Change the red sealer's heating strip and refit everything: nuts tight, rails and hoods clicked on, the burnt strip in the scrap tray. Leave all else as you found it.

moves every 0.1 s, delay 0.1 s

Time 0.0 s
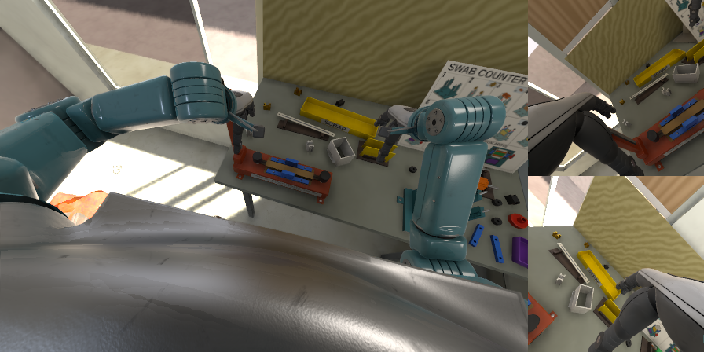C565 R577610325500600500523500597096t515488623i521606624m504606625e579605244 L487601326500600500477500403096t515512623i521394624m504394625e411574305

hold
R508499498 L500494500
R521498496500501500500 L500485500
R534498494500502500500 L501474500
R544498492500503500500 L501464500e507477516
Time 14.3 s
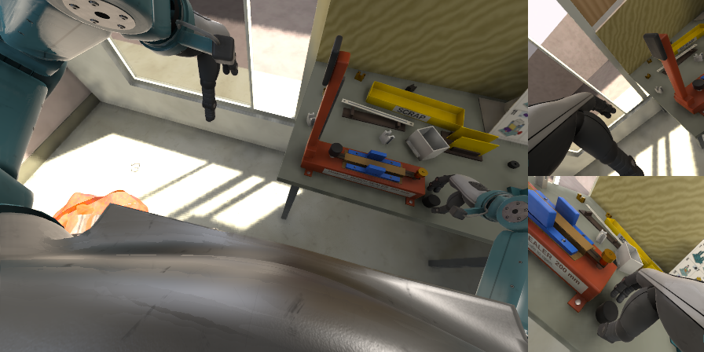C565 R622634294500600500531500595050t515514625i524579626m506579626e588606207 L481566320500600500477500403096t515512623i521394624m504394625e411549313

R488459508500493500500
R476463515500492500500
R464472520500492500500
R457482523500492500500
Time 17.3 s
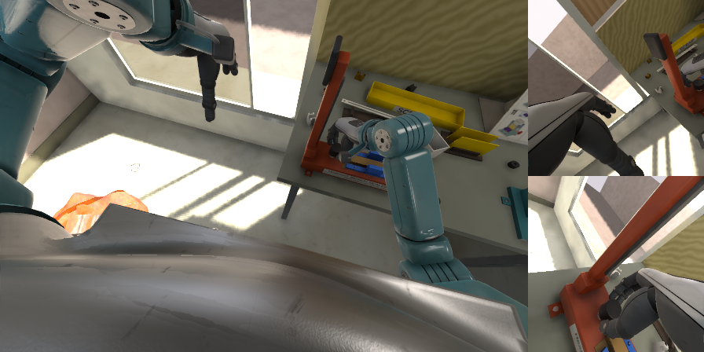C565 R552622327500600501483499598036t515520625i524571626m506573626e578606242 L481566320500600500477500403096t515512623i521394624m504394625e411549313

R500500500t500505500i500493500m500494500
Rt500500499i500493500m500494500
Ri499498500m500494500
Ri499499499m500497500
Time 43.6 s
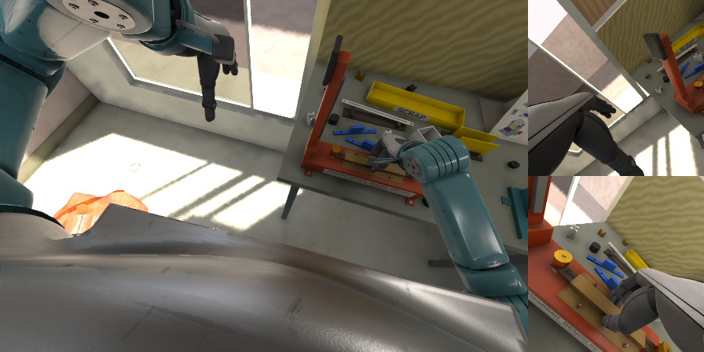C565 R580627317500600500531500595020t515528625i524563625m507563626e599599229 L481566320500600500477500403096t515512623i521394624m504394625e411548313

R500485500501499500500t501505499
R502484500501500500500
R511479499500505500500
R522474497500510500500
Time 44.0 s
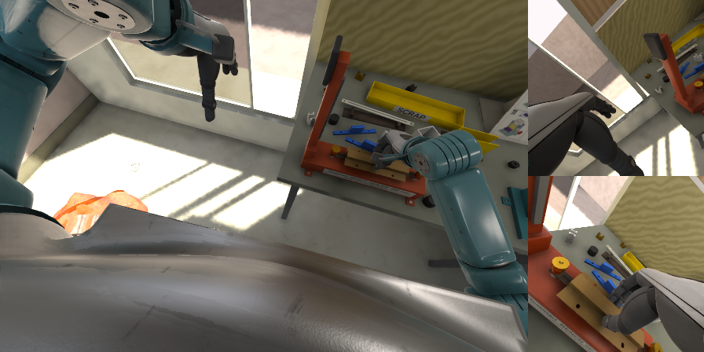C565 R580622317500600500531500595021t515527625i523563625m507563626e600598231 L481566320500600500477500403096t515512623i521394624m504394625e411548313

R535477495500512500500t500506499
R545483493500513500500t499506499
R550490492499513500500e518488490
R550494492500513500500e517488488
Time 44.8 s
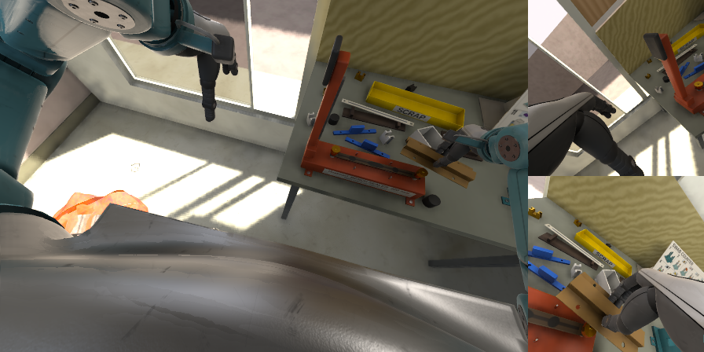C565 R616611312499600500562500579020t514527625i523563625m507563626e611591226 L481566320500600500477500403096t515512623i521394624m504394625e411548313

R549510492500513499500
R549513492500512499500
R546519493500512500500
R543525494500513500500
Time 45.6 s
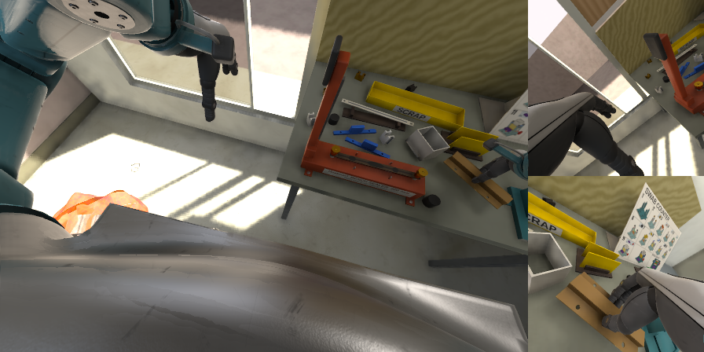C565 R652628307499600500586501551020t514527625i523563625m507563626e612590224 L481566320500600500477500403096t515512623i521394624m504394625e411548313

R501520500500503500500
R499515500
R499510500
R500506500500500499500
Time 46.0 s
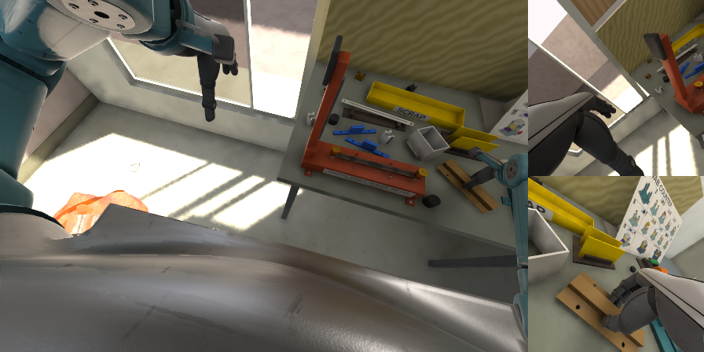C565 R654637307499600500589501546020t514527625i523563625m507563626e609593225 L481566320500600500477500403096t515512623i521394624m504394625e411548313

hold
Rt501504499
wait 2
Rt501502500i500499500m500499500
Rt500501500i500501500m500501500
Rt500499500
Rt500498500i500502500m500502500
Rt500497500i500503500m500502500
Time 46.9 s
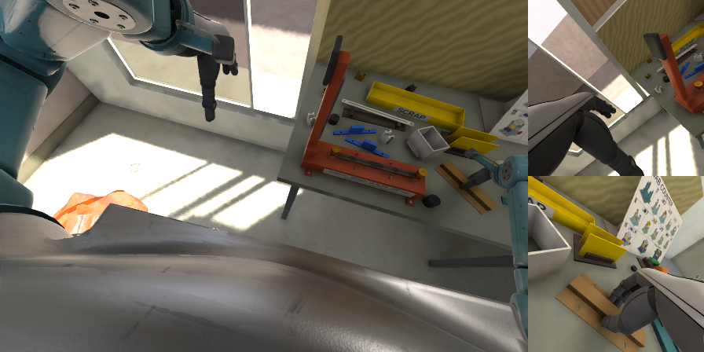C565 R654638307500600500589500546022t514526625i524564625m507564626e609593226 L481566320500600500477500403096t515512623i521394624m504394625e411548313

Rt500496500i500503500m500503500
Rt500491500i500508500m500508500
Rt501491499m500508499
hold
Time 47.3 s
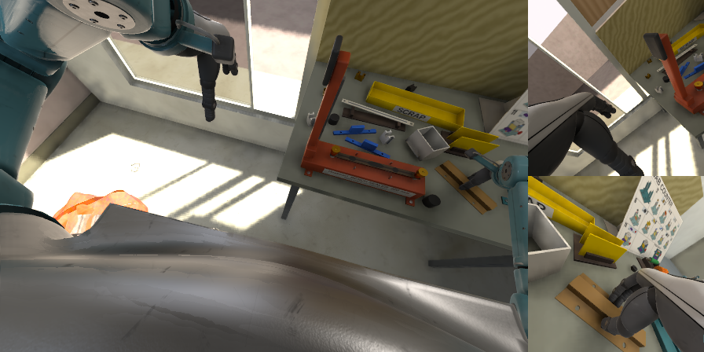C565 R654638307500600500589500546032t514522625i524569625m507569626e609593226 L481566320500600500477500403096t515512623i521394624m504394625e411548313

Rt501495499
Ri500501500
Rt500501500i500502500
R500495500t500503500
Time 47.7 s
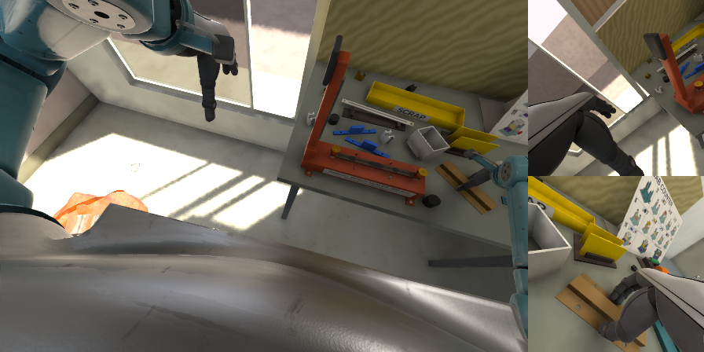C565 R654639307500600500589500546042t515516624i524572625m507574625e609593226 L481566320500600500477500403096t515512623i521394624m504394625e411548313

R500484500t500504501
R494473500500502500500
R483468500500505500500e503497501
R472467501500507500500i500499500e500499504
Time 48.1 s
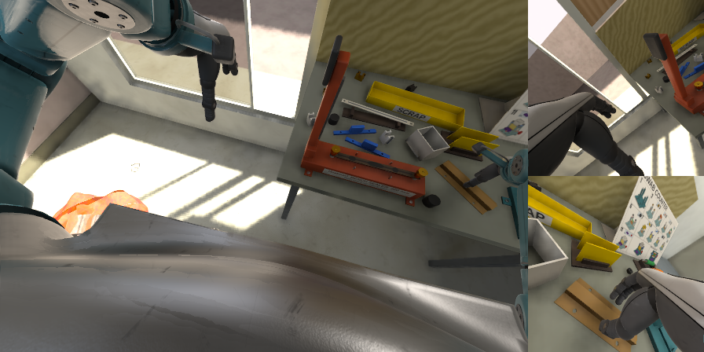C565 R652631306500600500590500544039t515520625i524574625m507574625e609592225 L481566320500600500477500403096t515512623i521394624m504394625e411548313

R465468502500507500500
R459472502500507501500
R455478502499507501500
R451486503499508500500
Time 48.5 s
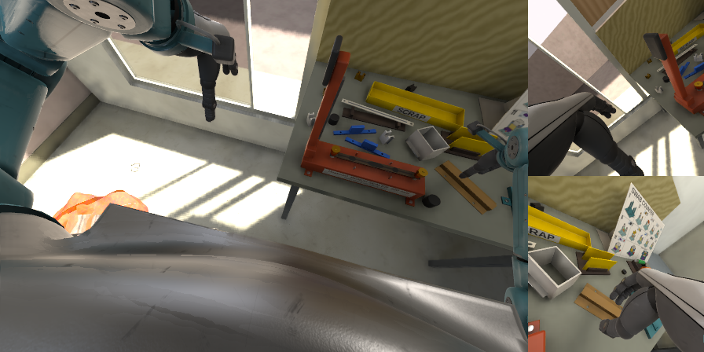C565 R636618307500600501594500534038t515520625i524573625m507574625e608593228 L481566320500600500477500403096t515512623i521394624m504394625e411549313

R449493503500508500500
R453498502500507501500
R462501502500506501500
R471502502500506500500e461518516
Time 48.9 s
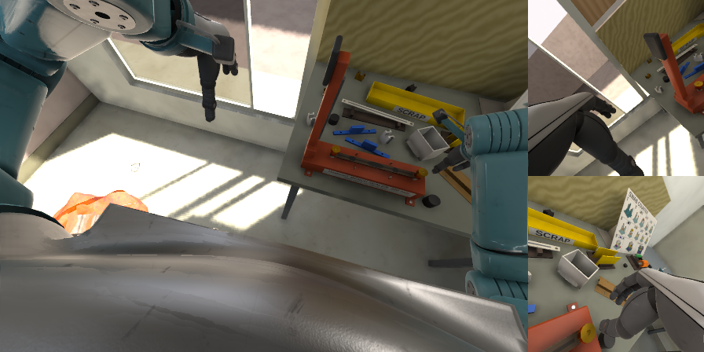C565 R616616308500600501597500524038t515520625i524573625m507574625e600598235 L481566320500600500477500403096t515512623i521394624m504394625e411549313

R480502501499505500500e454520514
R487502500499503500500e465512509
R495501500e485504504
R499501499
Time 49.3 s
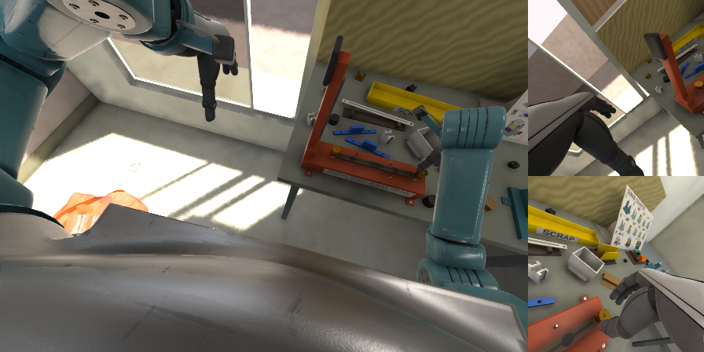C565 R609616308500600500598500518038t515520625i524573625m507574625e585604240 L481566320500600500477500403096t515512623i521394624m504394625e411549313

hold
hold
hold
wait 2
R500509500t500505499i500497500m500497500
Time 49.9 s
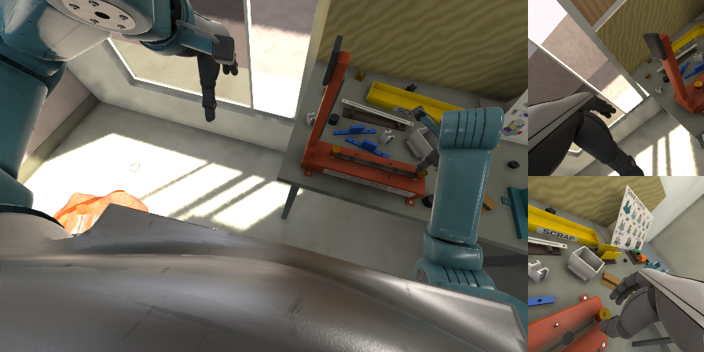C565 R609616308500600500598500518038t515520625i524573625m507574625e584604240 L481566320500600500477500403096t515512623i521394624m504394625e411549313

R500516500i500496500m500496500
R500515500500501500500t500505500
R500510500t500503500i500496500m500496500
Rt500503500i500496500m500496500
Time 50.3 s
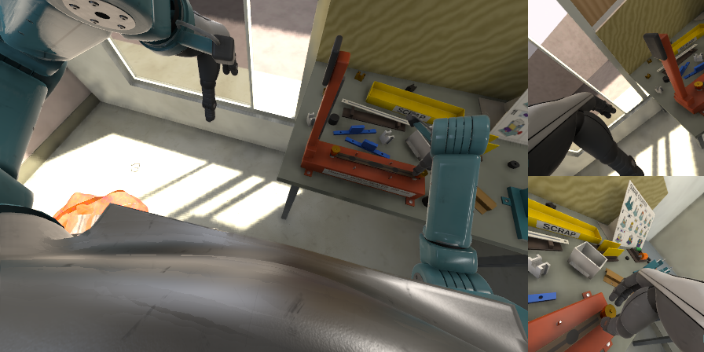C565 R609622308500600500599500517030t516525624i523569625m507570625e583605238 L481566320500600500477500403096t515512623i521394624m504394625e411549313

Rt500499500i500496500m500496500
Ri500496500m500496500
Ri500496500m500496500
Ri500496500m500496500
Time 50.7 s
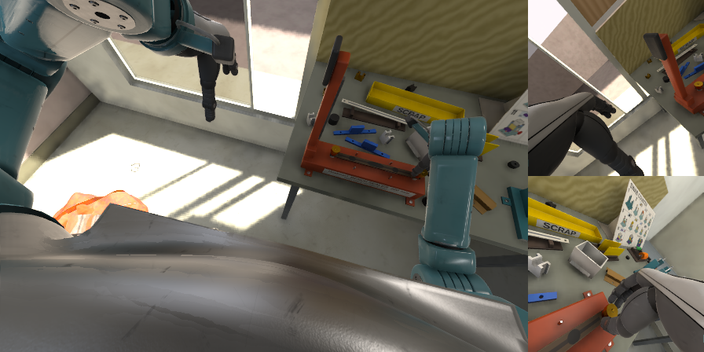C565 R609622308500600500599500517025t515524624i524564625m507565625e582606238 L481566320500600500477500403096t515512623i521394624m504394625e411549313

Ri500496500m500496500
Ri500496500m500496500
Ri500496500m500496500
Rt500504500i500499500m500499500
R499500500500496501500t500511498i499496498m499497498
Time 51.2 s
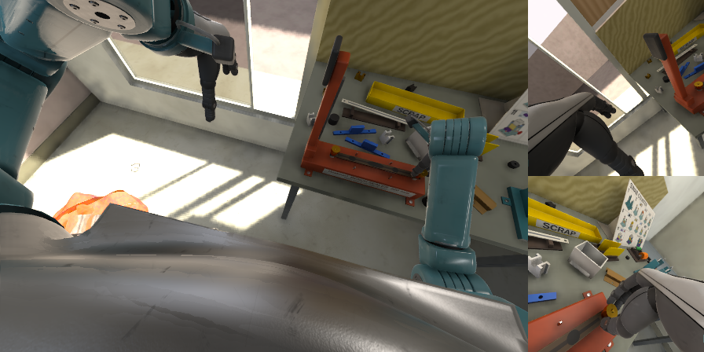C565 R609622308500600500599500517021t515524624i524560626m507560625e582606237 L481566320500600500477500403096t515512623i521394624m504394625e411549313

R499501500499477501500t501517496i499493497m499494497
R500501500500456500500t501518495i499492497m499492496
R500500500500445500500t501514496m500493497e537491457
R500500500500443500500t500516496m500493497
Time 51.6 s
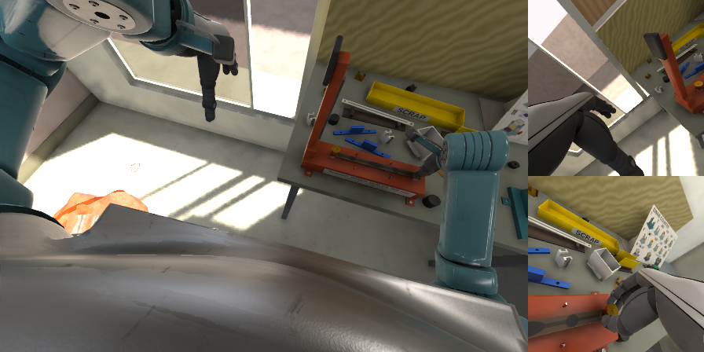C565 R608622308500600500583500556017t517528624i524559625m506560624e588605230 L481566320500600500477500403096t515512623i521394624m504394625e411549313

R500500500500443500500
R500500500501443501500
R500500500501443501500t499515495i498492497
R500500500500444501500e534469498
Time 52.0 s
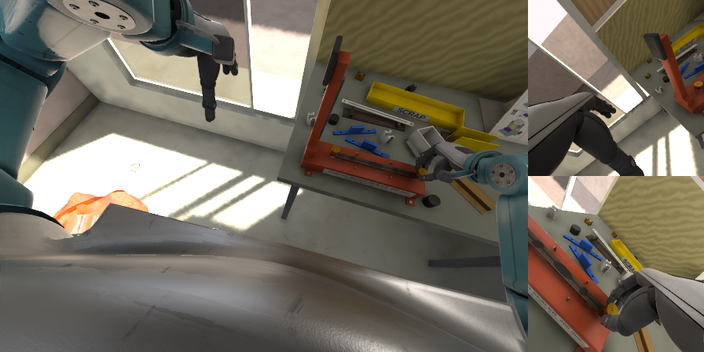C565 R608622308500600499514501599017t517528624i524559625m506560624e605597216 L481566320500600500477500403096t515512623i521394624m504394625e411549313

R500500500500444501500
R500500499500443501500e518480524
R501500499501443501500
R500500499500443501500
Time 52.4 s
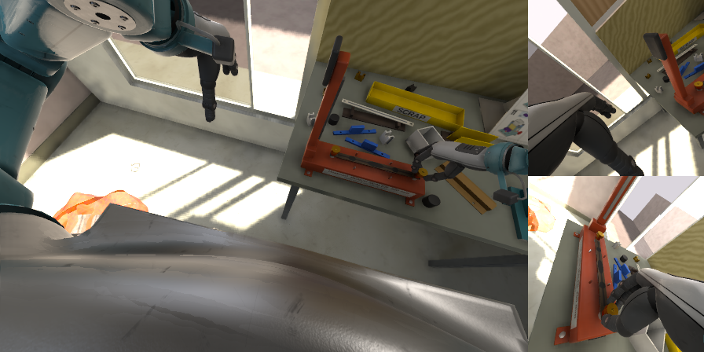C565 R608622308500600499436501577017t517528624i524560625m506560624e617585220 L481566320500600500477500403096t515512623i521394624m504394625e411549313

R500500499500443500500t498515496
R500500500500443500500
R500500500500443500500e495479551
R500500500500444500500e497470547
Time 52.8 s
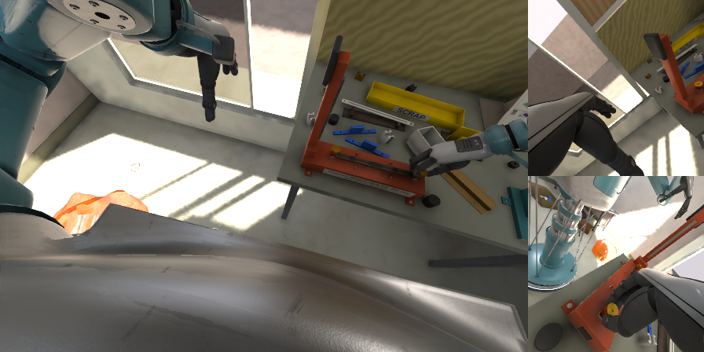C565 R607622308500600500400500505017t516528624i524560625m506560624e617579240 L481566320500600500477500403096t515512623i521394624m504394625e411549313

R500500500500444500500e497466542
R501499500500443500500e493468538
R501499500501443500500e493471532
R501499500501448500500e494473524
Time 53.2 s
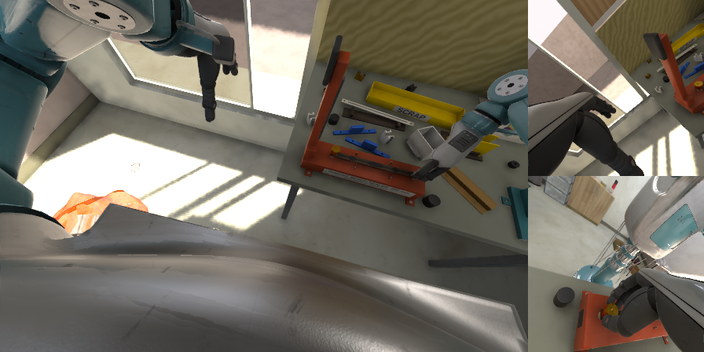C565 R608622307499600500429499429017t515528624i524560625m506560625e615567258 L481566320500600500477500403096t515512623i521394624m504394625e411549313

R501500500500467500500
R500500500500487499500
hold
hold
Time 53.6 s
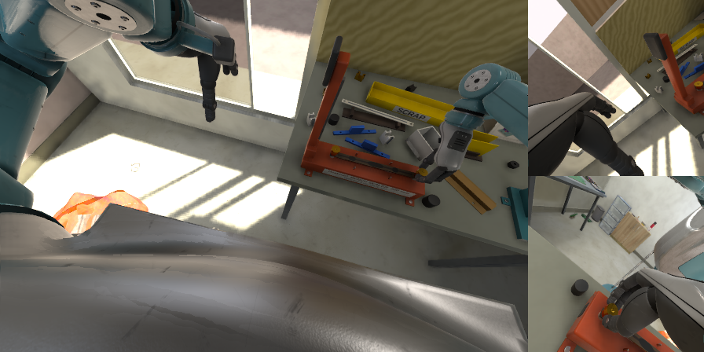C565 R608622307500600500463500407017t515528624i524560625m506560625e613560265 L481566320500600500477500403096t515512623i521394624m504394625e411549313

R500500500500496500500t500511497i499494498m500494498e501496502
R500500500500494500500t500504499i500498499m500498499e501494503
R500500500500499500500t500499500i500501500m500501500
R500500500500508500500t500499500i500501500m500501500
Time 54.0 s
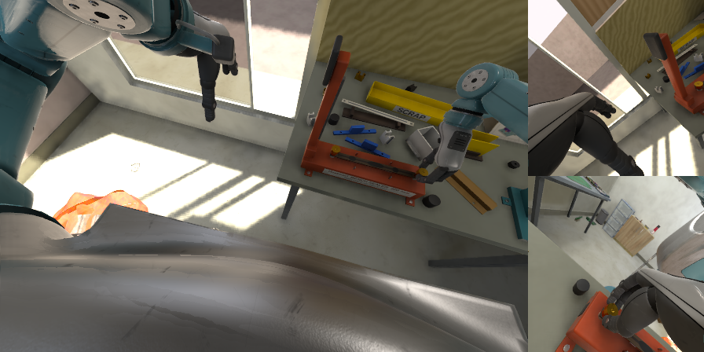C565 R608622307500600500467500406018t515527624i524560625m506561625e613558265 L481566320500600500477500403096t515512623i521394624m504394625e411549313

R500500500500528500500t500498500i500502500m500502500e506499493
R500500501500546500500t500498500i500502500m500502500
R500500501500555500500t500495500i500507500m500507500
R499501500500556500500t500497500i500507500m500508500
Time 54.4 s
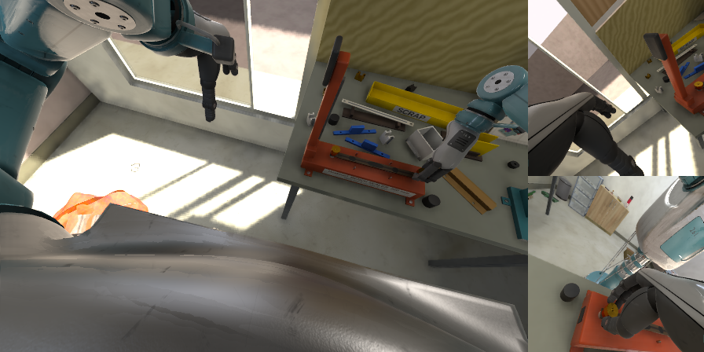C565 R608622308500600500427500431023t515525624i524563625m506564625e616558262 L481566320500600500477500403096t515512623i521394624m504394625e411549313

R499500500501556500500t500499500m500506500
R500500500501556500500i500503500
R500500501501557501500
R500500501500556501500
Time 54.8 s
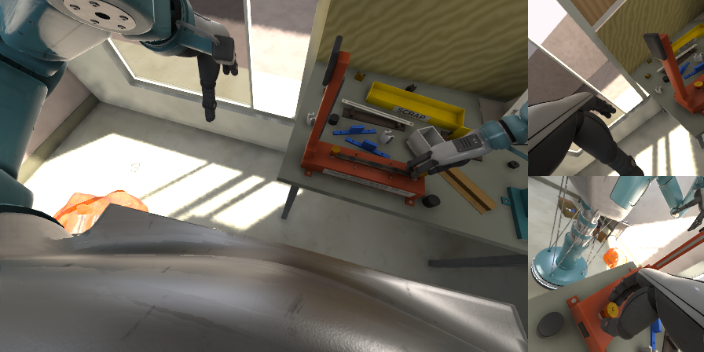C565 R608622308501600500400501507032t515523624i524569625m506570625e625560244 L481566320500600500477500403096t515512623i521394624m504394625e411549313

R500499500500553500500e515483456
R500500500501551500500
R500500500501545500500
R500500500501538500500
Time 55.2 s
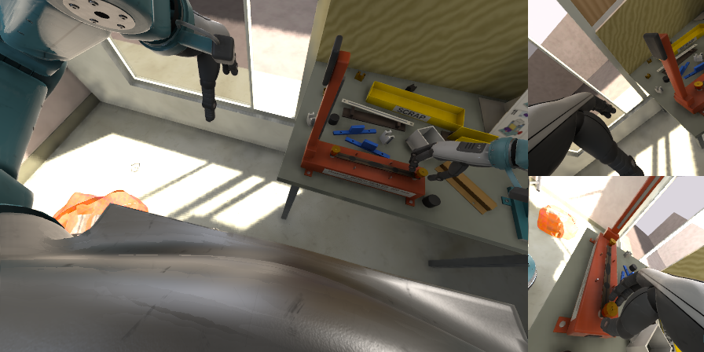C565 R608622308500600499434501575032t515523624i524570625m506571625e632554226 L481566320500600500477500403096t515512623i521394624m504394625e411549313

R499500500501535500500
R499500500501534501500
R499500500500534501500
R500500500500534500500
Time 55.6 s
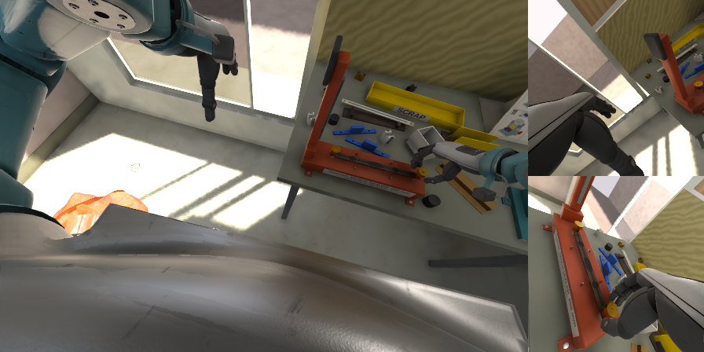C565 R608622308500600499479500598032t515523624i524570625m506571625e633551220 L481566320500600500477500403096t515512623i521394624m504394625e411548313

R500500500500535500500e499504504
R501499501500542500500
R502499502501550500500
R501500501501554499500
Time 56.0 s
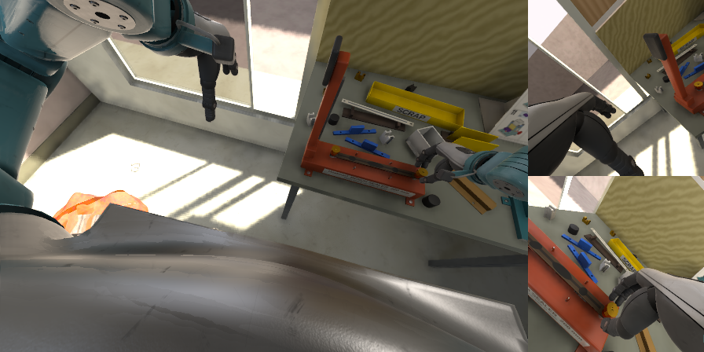C565 R608622308499600499535501594032t515523624i524570625m506571625e633553221 L481566320500600500477500403096t515512623i521394624m504394625e411549314

R501500500500556499500
R501500500500557500500e481529542
R500500499499555500500
R500500499499536499500
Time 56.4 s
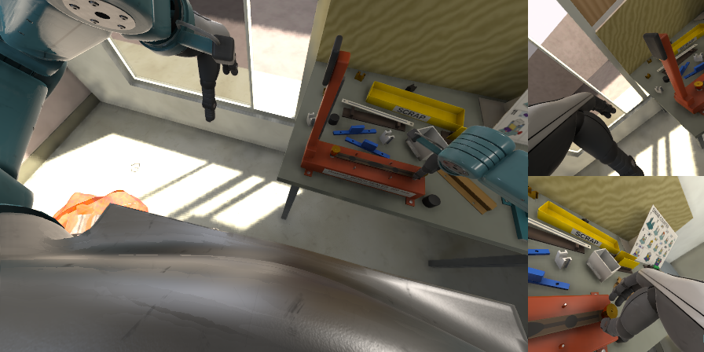C565 R609622308499600501592500539032t515523624i524570625m506571625e627565235 L481566320500600500477500403096t515512623i521394624m504394625e411548313

R499501499499514499500
R500500499499503500500
hold
hold
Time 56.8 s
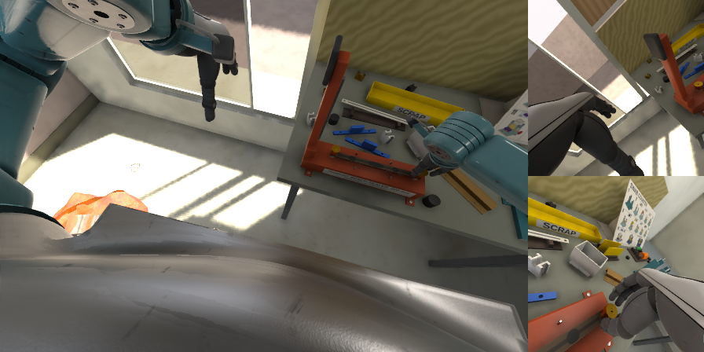C565 R609622308500600500599500517032t515523624i524570625m506571625e623569242 L481566320500600500477500403096t515512623i521394624m504394625e411548314

Rt500502500i500499500m500498500
Rt500504500i500496500m500495500
Rt500504500
Rt500504500i500496500m500495500
Rt500499500i500496500m500495500
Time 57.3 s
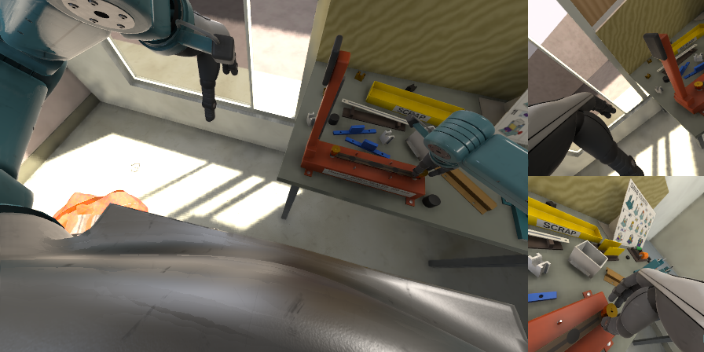C565 R608622308500600500599500517026t515526624i524567625m506567625e623569242 L481566320500600500477500403096t515512623i521394624m504394625e411548313

Rt500498500i500496500m500495500
Ri500496500m500495500
Ri500496500m500495500
Ri500496500m500498500
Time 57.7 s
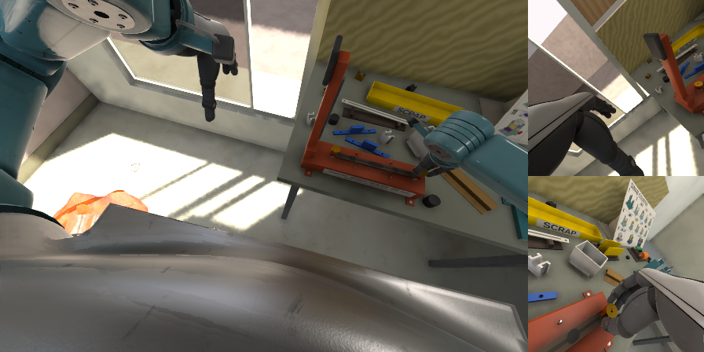C565 R609622308500600500599500517021t515524624i524561625m506560626e623569242 L481566320500600500477500403096t515512623i521394624m504394625e411548313

Ri499496500m500500499
Rt500501500i499500500m500499499
Rt501505499i499499499m500496499
Rt501509499i499497499m500494499
Rt501508499m500495499
R499500500500497500500
R500501501500479500500t500506499m499495498
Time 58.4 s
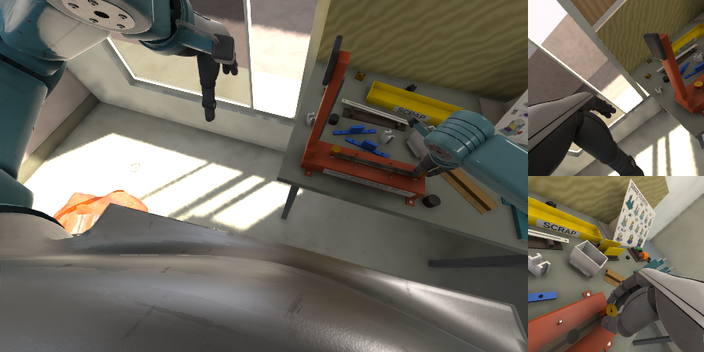C565 R609622308500600500598500517018t515526624i524560625m507560626e623569242 L481566320500600500477500403096t515512623i521394624m504394625e411548313

R500501501500458500500
R499500500500447500500t500507499
R499501500500444501500t500508498i500496499m500495498
R499501500500444501500t499509497e514469465
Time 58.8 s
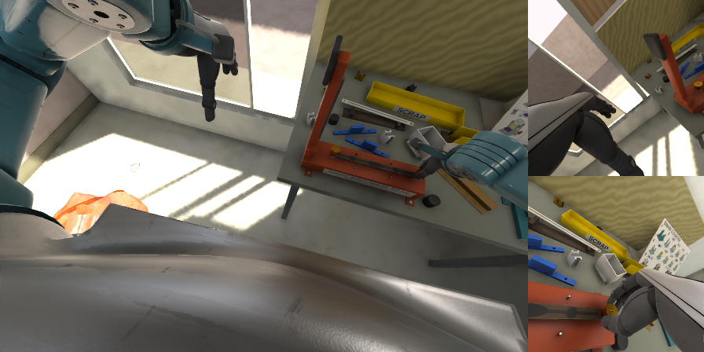C565 R608622308500600499571500570018t516527624i524560625m506559626e628563231 L481566320500600500477500403096t515512623i521394624m504394625e411548313

R499501499500445501500
R499501499500453501500t499508498i499495498e506478484
R499501499501461501500m500494497e504481494
R500501499500466501500
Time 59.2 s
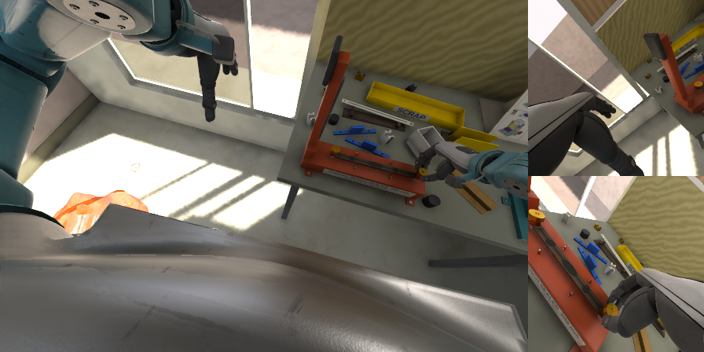C565 R608622308500600499505501600017t516527624i524560625m506559626e633552220 L481566320500600500477500403096t515512623i521394624m504394625e411549313

R500501499500467501500
R500501499500468500500
R501501499500468500500
R501501499499467500500
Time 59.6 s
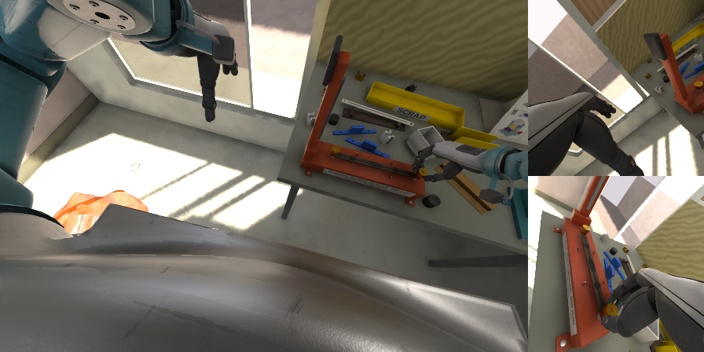C565 R608622308500600500458500591017t516527624i524560625m506559625e633548221 L481566320500600500477500403096t515512623i521394624m504394625e411549313

R501501499499461500500
R500500499499455501500
R500500499499449501500e491511538
R500500499499446500500
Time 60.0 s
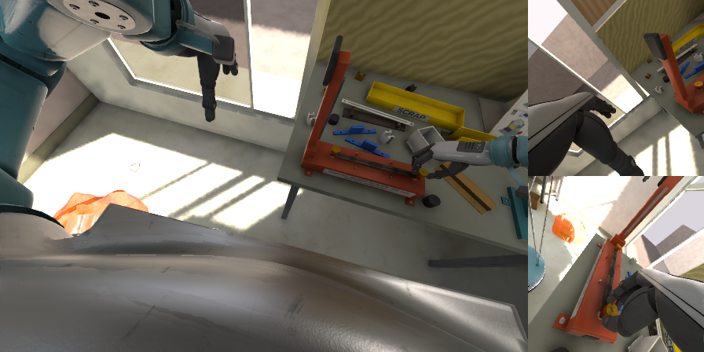C565 R608622308500600500414500552017t516528624i524560625m506559625e632552229 L481566320500600500477500403096t515512623i521394624m504394625e411549313

R501500499500444500500
R501500498499443500500t498507498
R501500499499443500500e475502549
R501500499499443499500
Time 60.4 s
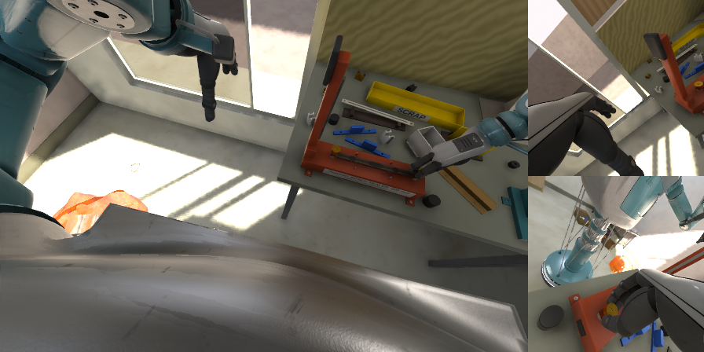C565 R607622308499600501404500472017t516528624i524560625m506559625e625556248 L481566320500600500477500403096t515512623i521394624m504394625e411548313

R502500499500443499500t498506499i499496499
R502500499500444499500t498507499i499495499
R501500500499458499500
R501500501499480499500t500508498
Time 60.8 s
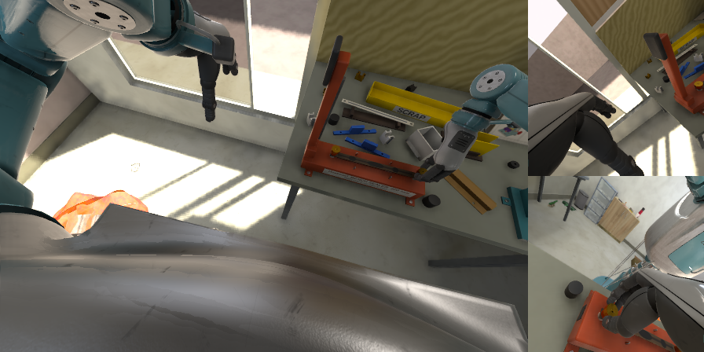C565 R608622307499600500453500411017t514527624i524560625m506559625e616556263 L481566320500600500477500403096t515512623i521394624m504394625e411549313

R501500501500495500500
hold
hold
R501500500500498500500t500503499i499498499m500497499
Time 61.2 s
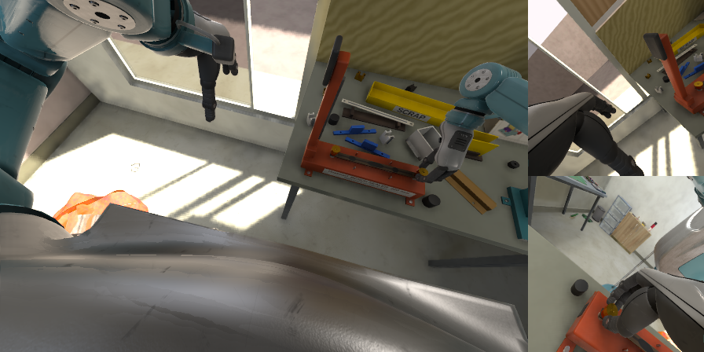C565 R608622307499600500463500407017t514527624i524560625m506560625e614556265 L481566320500600500477500403096t515512623i521394624m504394625e411549313

R501500500500495500500t500499500i500500499m500499500
Rt500499500i500501500m500501500
R500500501500503500500t500499500i500502500m500502500e500497502
R500500501500520499500t500498500i500503500m500502499e504498496
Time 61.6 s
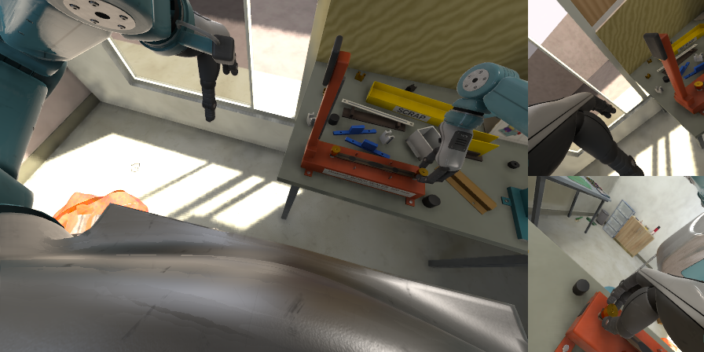C565 R608622307499600500467499406020t514526624i524561625m506561626e614556266 L481566320500600500477500403096t515512623i521394624m504394625e411549313

R499501501500541499500t500497500i500504500m500503499
R499501501501553500500t501495500i500509500m500509499
R500500500501556501500t501498500m500510499
R500500500500557501500t501500500i500505500m500506500e525498460
